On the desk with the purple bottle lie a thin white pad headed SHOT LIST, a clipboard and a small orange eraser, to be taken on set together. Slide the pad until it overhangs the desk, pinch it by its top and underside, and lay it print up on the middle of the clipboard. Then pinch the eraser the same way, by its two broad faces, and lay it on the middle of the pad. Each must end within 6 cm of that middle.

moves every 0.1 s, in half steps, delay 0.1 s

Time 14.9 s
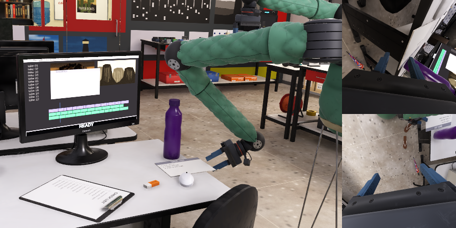C514 R589535726500600500412500453110e711495755 L552660660414551491453415476051e515541643

hold
L500496498
L488496493
L475496486
L463498479e485488481
L456498477e473494460
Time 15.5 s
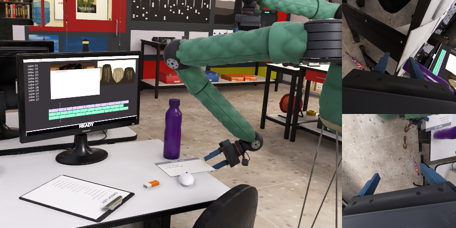C514 R589535726500600500412500453110e711495755 L548659658414550491453415476051e512539639

L459496479e464506441
L469494482500500500493e475508454
L485476491e486490477
L498454498500500502482e491474491
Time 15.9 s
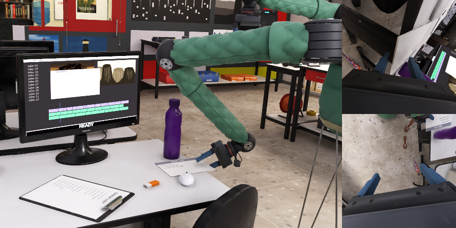C514 R589535726500600500412500453110e711495755 L539659654414551491453415476045e506539629

L502436500e489460491
L500426496500500500489e485450485
L492422493e480444474
L485424491500500500493e480446468
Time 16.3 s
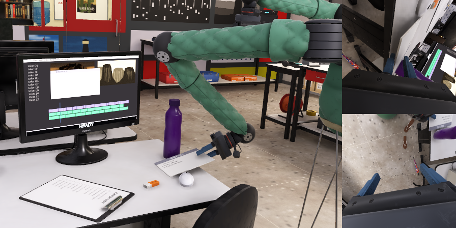C514 R590535726500600500412500453110e711496755 L539645654414551491453415476022e502528624

L483434489e484448473
L487450489500500502485
L496474496
L504496502
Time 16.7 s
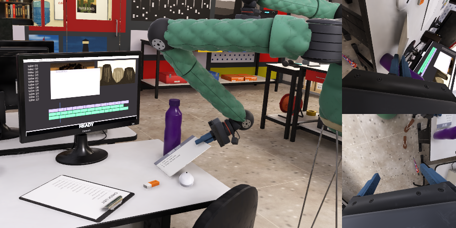C514 R589535726500600500412500453110e711495755 L536633652414551491453415476003e499520619

hold
L504498500
hold
hold
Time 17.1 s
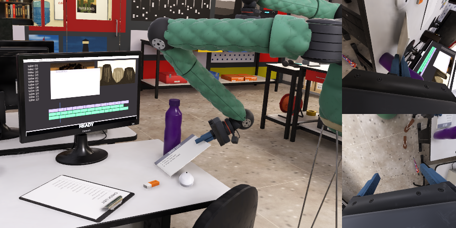C514 R589535726500600500412500453110e711495755 L536634653414550491453415476003e500520620

L502478498
L500458496500498500500
Re492508499 L481444485498494502500e486460467
L456440469498492504500e480450446
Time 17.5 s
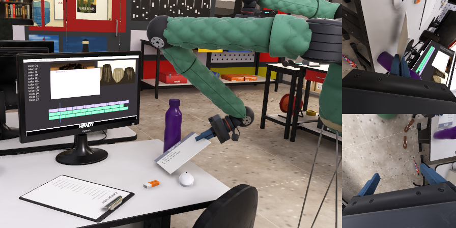C514 R589535726500600500412500453110e711495755 L535628652414551490453415475003e498515615

L433460451496486504500e474462424
L418488438496482506500e469498401
L411504435496482506500e467540371
Re492508501 L409504433496482506500e471556351
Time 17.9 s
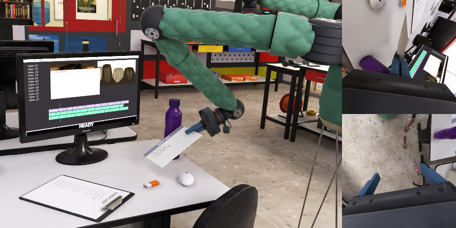C514 R590535726500600500412500453110e711495755 L520623641415548479458413473003e491514591

L411502433496482506500e483556356
L411504433496482506500e492546371
L411504435496482506500e500540388
L412502437496482506500e505526412
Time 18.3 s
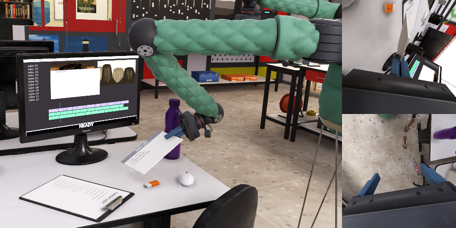C514 R589535726500600500412500453110e712496755 L499624627417545466465411470003e488523561

L411502435496482506500e508520422
R504500500 L412502437496482506500
L411502433494482506500
L413504435494482506500
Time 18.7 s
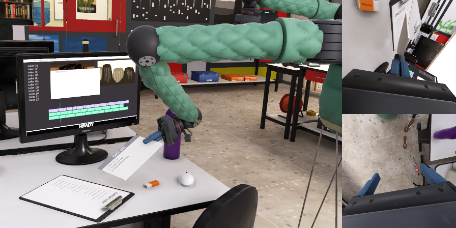C514 R589535726500600500412500453110e712496755 L479625613422540453472409469003e490525543

L414502437496482506500e507508462
L414502437496482504500
L413502435496482504500
L412502437496482506500
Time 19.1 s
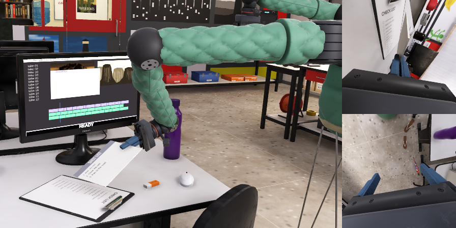C514 R589535726500600500412500453110e712496755 L459627599428536440479407469003e492526533

L418506440496484506500
L428512446496486504500
L451528462498490504500e494510530
L472540478498494502500e491514545
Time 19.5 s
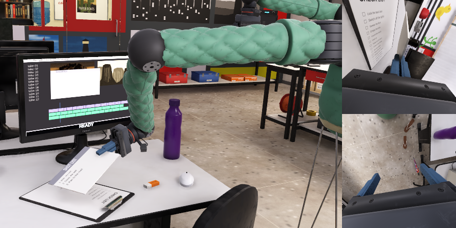C514 R589535726500600500412500453110e712496755 L442630586435532431486406470003e492527532

L490534495e490516547
L500524498
L504508500
hold
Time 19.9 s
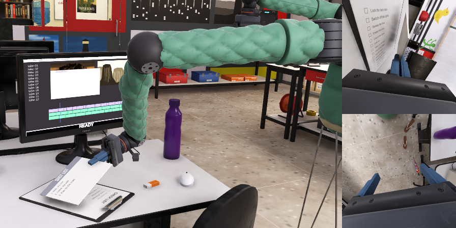C514 R589535726500600500412500453110e712496755 L439638585436531430487405470003e492529536

L504496498
R502496498
hold
hold
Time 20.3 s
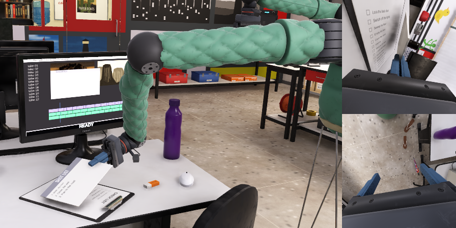C514 R589535726500600500412500453110e712496755 L439638585436531430487405470003e492529536

R504498498 L502504500
L502512498
L504516498
L504514500500500500515
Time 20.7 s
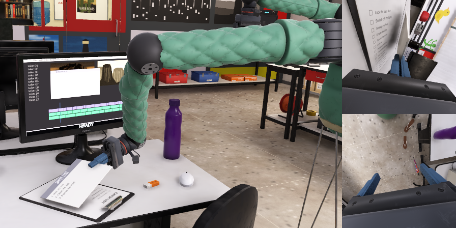C514 R589535726500600500412500453110e712496755 L439640585436531430487405470003e491530538

L502506500
hold
L502496498
L504498500502500500514
